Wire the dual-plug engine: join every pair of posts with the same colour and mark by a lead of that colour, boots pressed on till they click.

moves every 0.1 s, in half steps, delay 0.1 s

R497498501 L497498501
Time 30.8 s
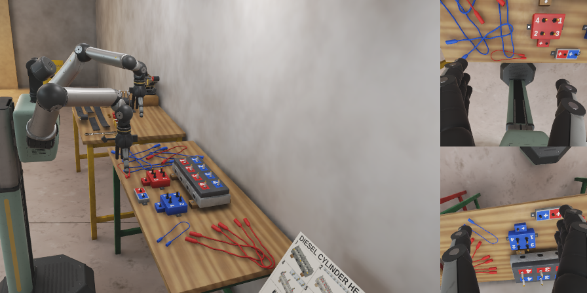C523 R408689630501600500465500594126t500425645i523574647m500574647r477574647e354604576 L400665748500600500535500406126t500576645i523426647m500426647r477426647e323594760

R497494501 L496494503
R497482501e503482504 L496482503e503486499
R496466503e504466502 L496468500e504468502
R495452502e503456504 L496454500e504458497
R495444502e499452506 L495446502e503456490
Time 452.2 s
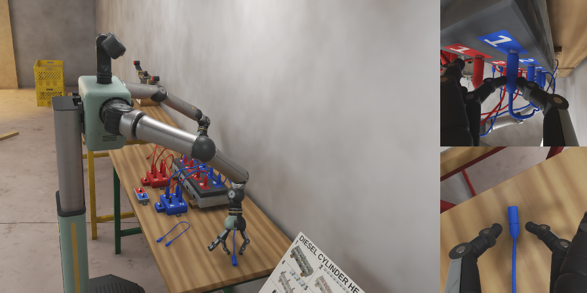C523 R536751563504586449400503497034t500473645i523601631m500525646r477603629e493639565 L487722746493555417600498490010t500511643i523423645m500484646r477419644e424642759

R498524504
R498516504
R499512502
Rt500502500m500499501
Rt500505500m500497501 L495518497
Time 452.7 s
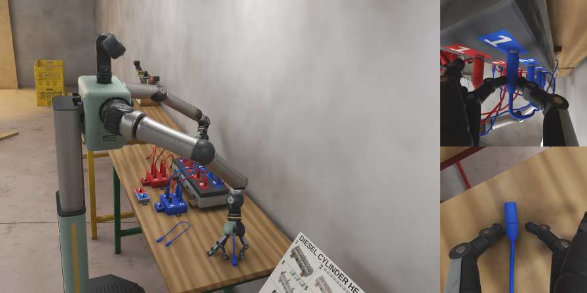C523 R536757563504586448400503497034t500474645i523601631m500525646r477603629e493643568 L487722746493555417600498490010t500512643i523423645m500484646r477419644e424642759

hold
Rt500505500m500496501
Rt500505500
Rt500505500m500495500
Rt500505500
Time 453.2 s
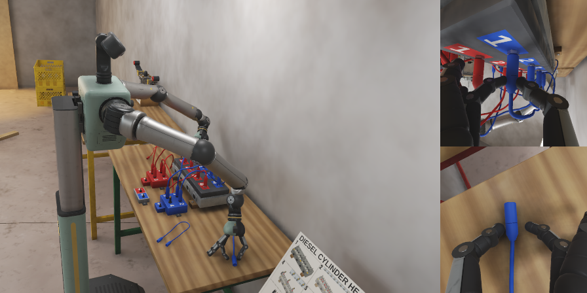C523 R536756563503586448400502497029t500478645i523601631m500525647r477603629e493643569 L487722746493555417600498490010t500512643i523423645m500484646r477420644e424642759

Rt500505500
Rt500506500
Rm500495500
Rt500506499m500495500
Rt500507499m500495500
Rm500495500
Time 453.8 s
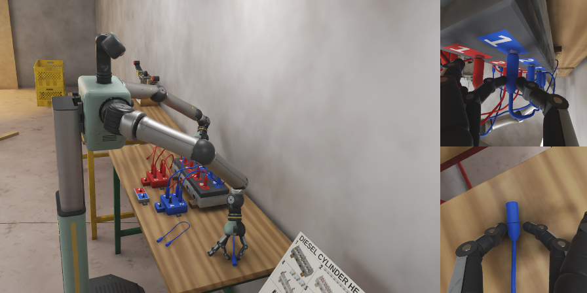C523 R537756563504586448400504497022t500481646i523601631m500521646r477603629e493643568 L487722746493555417600498490010t500511643i523423645m500484646r477420644e424642759

hold
Rt500506500m500495500
Rt500501500
Rm500495500
Rt500516492i500500499m500476489r500498501
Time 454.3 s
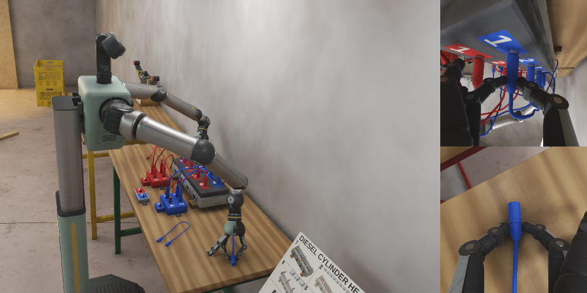C523 R536756563504586448400503497016t500486645i523601631m500519647r477603629e493643568 L487722746493555417600498490010t500511643i523423645m500484646r477420644e424642759

Rt500531481i500498502m500456471r500496504
Rt500542469i500495504m500447453r500493506
Rt500540470i500494505m500448455r500493506
Ri500493505m500448456r500492506
Rt500538472i500494505r500492506
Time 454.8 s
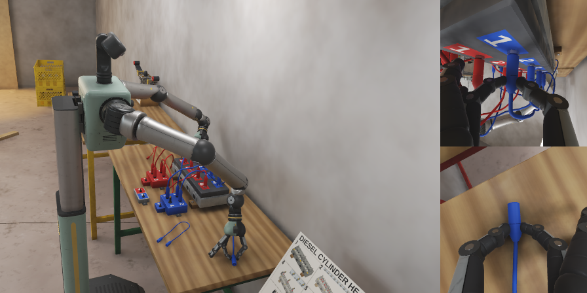C523 R537757563504586449400504497010t500488644i523596635m500516645r477598633e493643568 L487722746493555417600498490010t500511643i523423645m500484646r477420644e424642759

R496506500r500492506
Ri500496503
R496502500501500498500i500498501 L495516497
R492484502507496499500 L495510497
R487460507515490501500 L495504497t500463473m500554453
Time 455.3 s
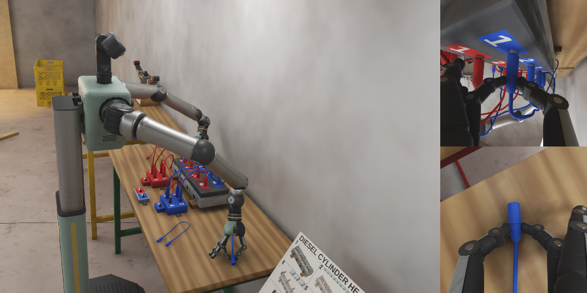C523 R536757563503586449400502497010t500488643i523588641m500516645r477594636e493643568 L487722746493555417600498490010t500511643i523423645m500484646r477420644e424642760

R474428515526486502500 L494504499501500498500t500473483i500493497m500544469r500496498
R457408525537484504500t500535476i500503498m500451462r500499501 Lt500495497i500483490m500518492r500485491
R446406533544484507500t500538472m500448456 Lt500513501i500482489m500494500r500484490
R444412538549484510500 L495504497t500516502i500486490m500490501r500485490
R442418544551486511500 Lt500516502i500487490m500488501r500485488
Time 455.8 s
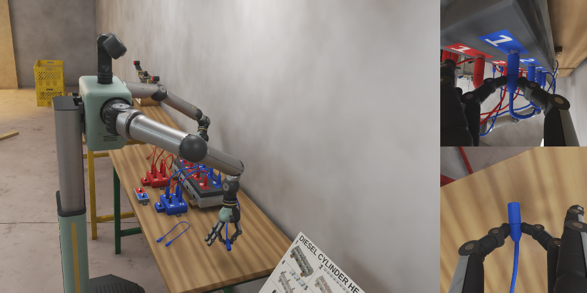C523 R528739569505597475401501485010t500488643i523585643m500516645r477588640e483629542 L487722746492555417599499490013t500515643i523410639m500484646r477410639e423641760

R438424548552488514500 Lt500510501m500492501r500486488
R433430553553488515500 Lt500503500m500498500r500487488
R430438558552490517500 L495496502
R429444562551492516500 L495488509r500493493
R428450566551492516500 L497476519502498501500t500499500
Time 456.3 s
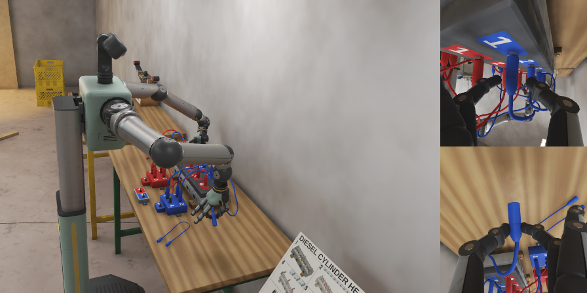C523 R511719583494597522404500474010t500488643i523585643m500516645r477589640e463626522 L487722746493555417600498490036t500528645i523397629m500474646r477395626e423640761

R427458570548494516500 L498462529r500498498
R426466574543496516500 L501450532502496501500r500504505
R426476579540498514500e475512487 L504444531502496501500r500507507
R427482581536502513500e481514490 L506440531503496499500
R428490584533504511500e485510494 L506442526504494500500
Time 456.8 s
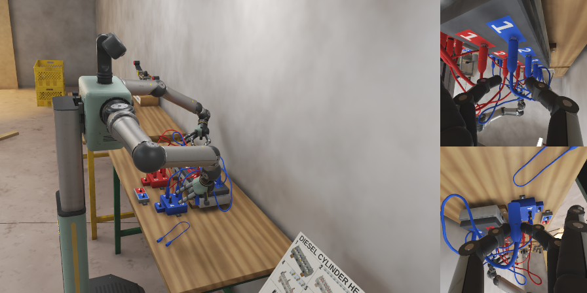C523 R492709604481579558405500469010t500488643i523585643m500516645r477589640e451628515 L488712753495556418600499493035t500527645i523397629m500474646r477394625e422634763

R430496585529508509500e495506497 L506440523504492502500
R430506585523512508500e504506502 L504440522502492501500r500501501
R431512586521514507500 L505440521503492499500
R433522587520516504500 L504438518503490499500
R438534582516520504500 L504438518502488501500
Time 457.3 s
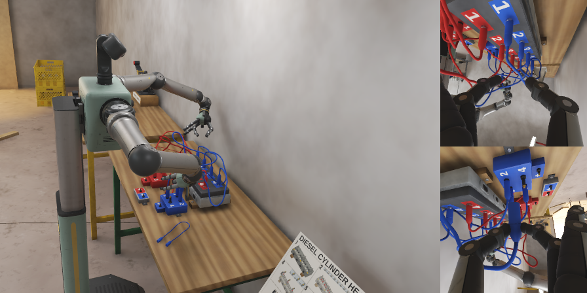C523 R474709627481561577403499477010t500488643i523585643m500516645r477589640e450631514 L491696760500559419600500500035t500527645i523397629m500474646r477397629e419624766

R443552574511522501500 L503438515502488501500
R450566564508522502500e565548548 L501438514504488500500
R466562543504518500500e552550543 L501436512504486500500
R478552524502514501500 L497438510503486499500
R488528510 L494452506502490501500
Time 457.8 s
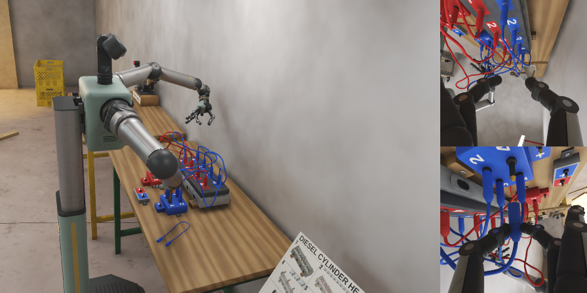C523 R462722646495553585400500494010t500488643i523585643m500516645r477589640e464638523 L493679764510562422599500512035t500527645i523397629m500474646r477397629e413611769

Rt500537474m500450459 L495466504502492501500
Rt500532479i500502499m500454467r500498501 L497484501
R498502499t500528484i500499500m500460475r500496502
Rt500523488m500467482r500496503
Rt500519491i500501499m500472486r500496502
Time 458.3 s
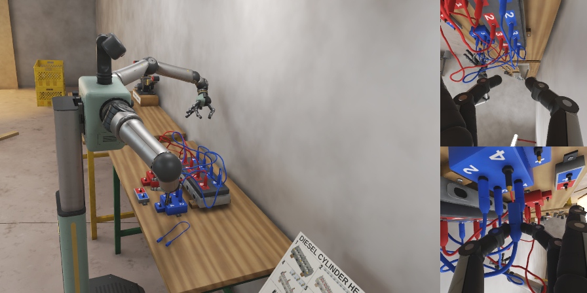C523 R460726647497553585400499497010t500488643i523585642m500516645r477586641e466641526 L492671765514562423598500518035t500527645i523397629m500474646r477397629e409606771

R498498499501500498500i500498501m500472487
Ri500497501r500499500
Ri500497501r500499500
hold
Ri500497501m500472486r500497501
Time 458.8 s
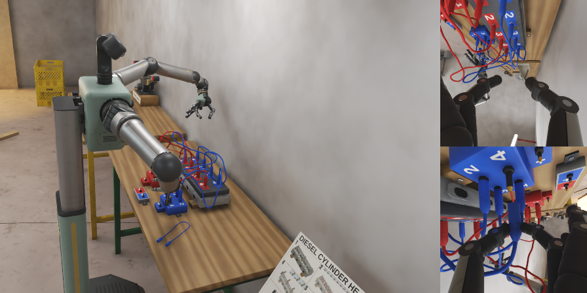C523 R461726647497553585400500497011t500487644i523581644m500516645r477582643e466641526 L492672765514562423598500518035t500527645i523397629m500474646r477397629e409606771

hold
Ri500496501r500497501
R498502499
R501514498502500496500
R501522498503500495500e500520504
R501522498
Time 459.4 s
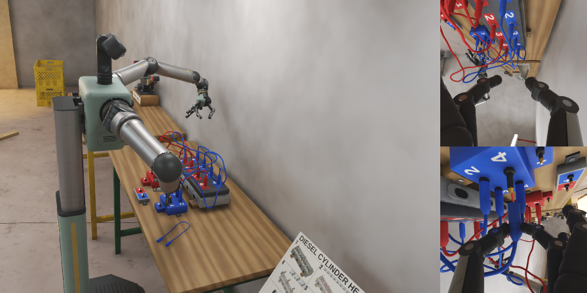C523 R461727647498552585400501497011t500487644i523577645m500516645r477578645e466642526 L492672765514562423598500518035t500527645i523397629m500474646r477397629e409606771

R498518499
R498516499
R498514499
R498508499
hold
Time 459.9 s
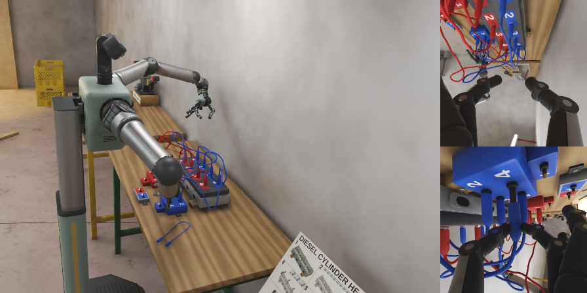C523 R461732647498552586400502497011t500487644i523577645m500516645r477578645e467645527 L493672765514562423598500518035t500527645i523397629m500474646r477397629e409606771

hold
hold
R498506499
R498516499
R497520501
R498522499t500522489i500501500m500469484r500499500
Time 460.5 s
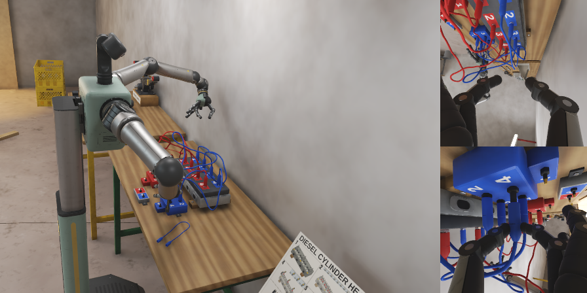C523 R461734647498552586400502497011t500487644i523577645m500516645r477578645e467647528 L492672765514562423598500518035t500527645i523397629m500474646r477397629e409606771

R498524499t500526486m500464479
R496526498t500530482m500459473
R496530498t500533479m500454468 L498498499
R496528498t500536475m500451462
R496526498t500538472m500448456
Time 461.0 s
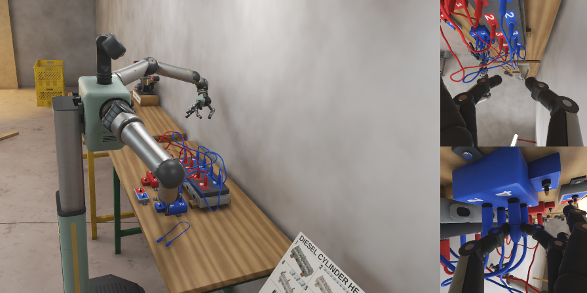C523 R461738647498551586400502497010t500488644i523578645m500516645r477577645e468649530 L492671765514562423598500518035t500527645i523397629m500474646r477397629e409606771

hold
R496520498 L499500502
R496518498
R496516498
hold
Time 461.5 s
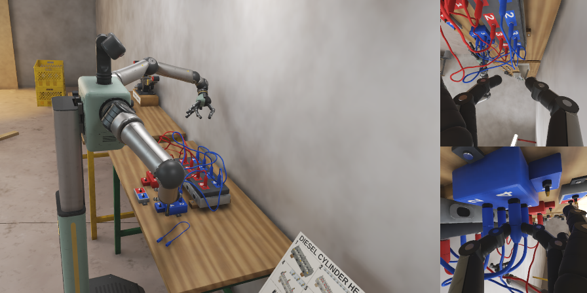C523 R462738647498550586400502497010t500489643i523578645m500516645r477577645e468650530 L492672765514562423598500518035t500527645i523397629m500474646r477397629e409606770

hold
Lt500502501m500498501
Lt500514504m500486503
Lt500528505m500469504
Lt500540501m500458500
Lt500536498m500464497
